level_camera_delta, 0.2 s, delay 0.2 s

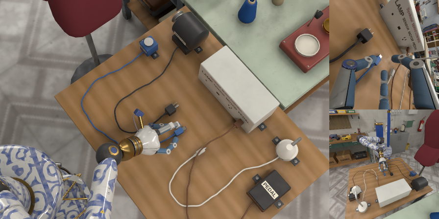R 30 1338 381, 72 53 44, 68 -42 -61, 40, tips 0 -28 147, 24 14 147, -25 14 147. Base. Camera 1397, 0 95 32, 100 0 0

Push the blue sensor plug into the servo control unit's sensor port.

R499509501500500500501t500499500i500500500m500500500 B500500500
